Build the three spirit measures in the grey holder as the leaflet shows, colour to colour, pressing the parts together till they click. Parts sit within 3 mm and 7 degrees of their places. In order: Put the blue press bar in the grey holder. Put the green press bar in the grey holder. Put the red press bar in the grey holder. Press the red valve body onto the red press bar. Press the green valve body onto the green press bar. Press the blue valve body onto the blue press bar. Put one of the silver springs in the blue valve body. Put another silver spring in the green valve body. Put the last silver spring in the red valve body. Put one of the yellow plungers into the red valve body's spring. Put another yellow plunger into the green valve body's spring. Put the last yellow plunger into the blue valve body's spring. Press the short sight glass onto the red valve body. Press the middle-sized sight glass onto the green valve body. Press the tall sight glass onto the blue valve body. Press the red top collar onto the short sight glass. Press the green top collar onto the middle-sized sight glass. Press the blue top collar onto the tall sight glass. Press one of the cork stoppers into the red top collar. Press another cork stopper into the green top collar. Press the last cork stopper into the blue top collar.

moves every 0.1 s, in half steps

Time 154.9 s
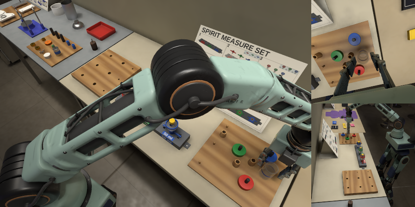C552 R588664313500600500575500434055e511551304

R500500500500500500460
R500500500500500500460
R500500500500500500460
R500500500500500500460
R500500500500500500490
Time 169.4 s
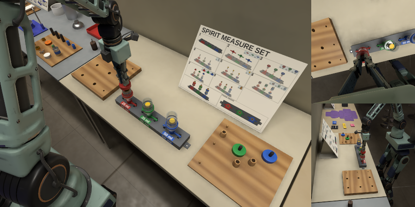C552 R461641395500600499576500435010e447517327

R500536500
R499534498
R499528498
R500522500
R500528500500500500500
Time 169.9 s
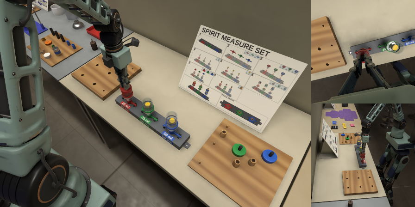C552 R461646395500600500576500435010e448519330

hold
hold
R499512498
R499496498
R499494498
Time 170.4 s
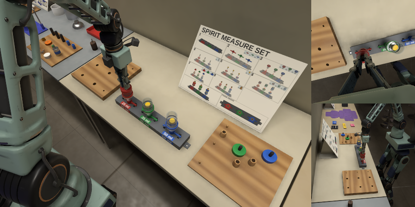C552 R461646395500600500576500435010e448518329

R499494498
hold
hold
R500500500
R500504500
hold
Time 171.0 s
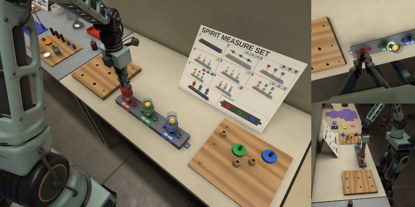C552 R461646395500600500576500434010e448518329

hold
hold
R499500498500500500513
hold
R500500500
hold
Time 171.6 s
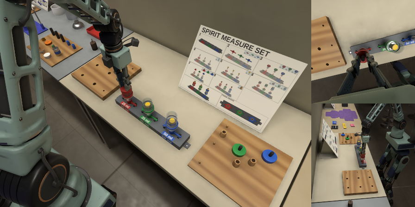C552 R460646395500600500576500434024e448518329

hold
hold
R500490500
R500476500
R500464500
R503462498498500501505
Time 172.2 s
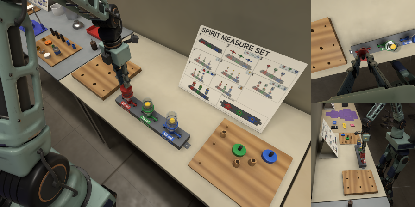C552 R460643395500600500576500434024e447517327

R523466492
R548474485500500500500
R576482473
R595490463
R602500458
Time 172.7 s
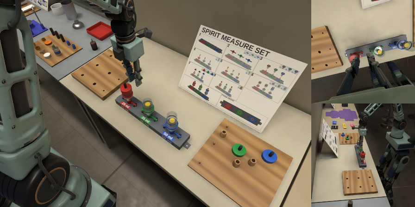C552 R476635389500600500576500435029e451515321

R603506456
R600510455
R602514451
R599516451
R597518450
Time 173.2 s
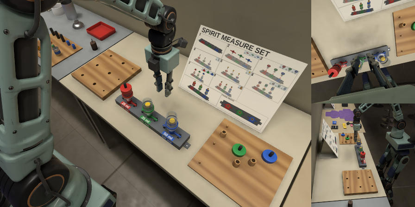C552 R501638378500600500576500435029e461517319

R597520447
R597524447
R596526446
R595528444
R593528441
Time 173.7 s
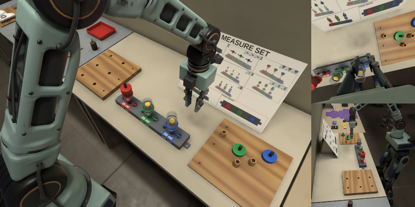C552 R530645363499600500576501435029e475522319

R589530443
R587534442
R587536440499500498500
R584538439
R584540439
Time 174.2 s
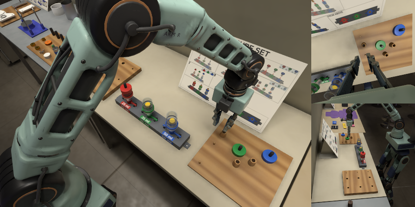C552 R552653348499600500576500435029e491532316

R578542441
R567542446
R547534462
R527524480
R512512492
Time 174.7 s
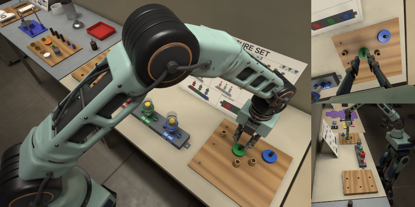C552 R570664335499600500575501434029e503542311

R503504498
hold
hold
R498510501
R497522499
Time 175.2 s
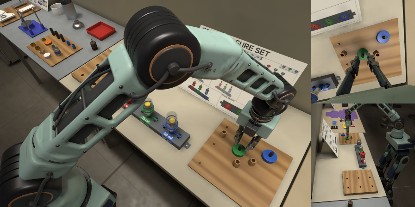C552 R570665334500600500575500434029e503543312

R498530501
R500532500
R500526500
R500514500
hold
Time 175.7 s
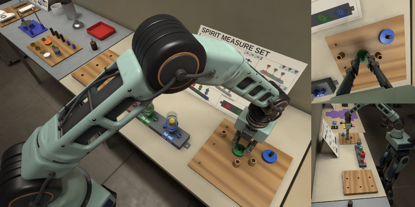C552 R570672334500600500575500434029e505546312

R500502500
R500500500500500500472
hold
R500500500
hold
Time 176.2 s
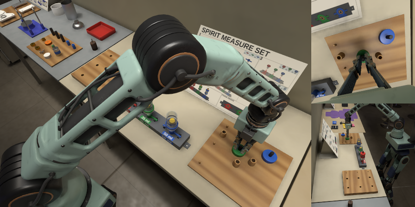C552 R570672335500600500575500434011e505546312

hold
hold
hold
hold
R498488501
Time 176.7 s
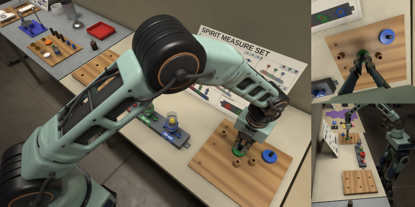C552 R570672335500600500575500434011e505546312

R494472506
R482450519
R467436537
R449436550
R435444558
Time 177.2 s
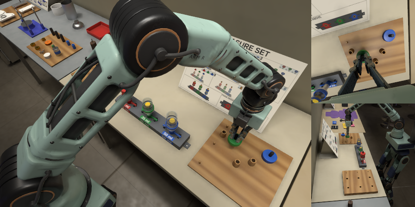C552 R565661340501600500575500434011e497537314

R424450560
R423456558
R418462557
R414466555
R413468550
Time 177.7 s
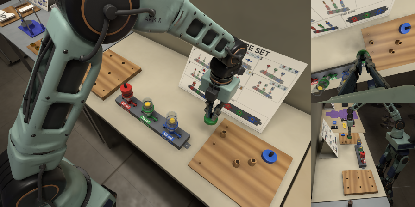C552 R544648356501600500576499434011e481526318

R410470548
R407472545
R407474540
R402474537
R400476533
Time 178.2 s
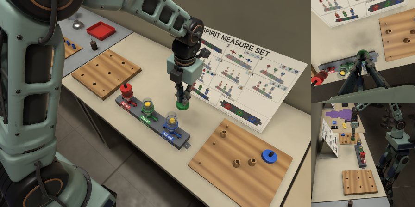C552 R515640369501600500576499435011e465518318

R402478529
R400480526
R402482519
R412488513
R440496507
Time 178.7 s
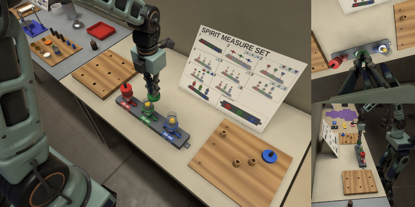C552 R489635374501600500576499435011e453512314

R462502504
R482504502501500502500
R496502501
hold
hold
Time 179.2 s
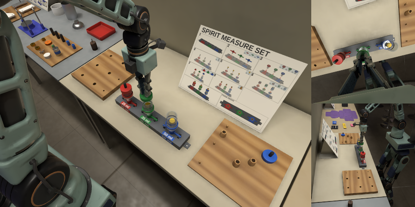C552 R484635375500600500576500435011e451512313

R502512499
R501524497
R502534499
R500536500
R500534500
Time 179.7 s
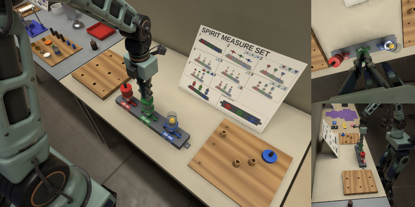C552 R484642374500600500576500435011e453513316

R500528500
R500522500
R500530500
hold
hold
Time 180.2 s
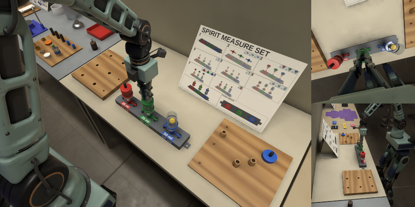C552 R484644375501600501576500435010e454514318

R498520497
R498512497
R498502497
R499496498
R499494498
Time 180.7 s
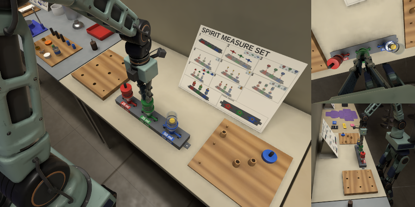C552 R484644375500600500576500435011e453514317

hold
hold
hold
R502502499
R502504499
hold
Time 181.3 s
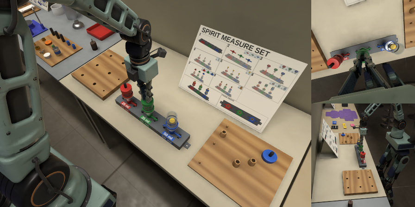C552 R484643374500600500576500435011e454514317

hold
R499500498
hold
hold
R500500500
R500500500498500501512
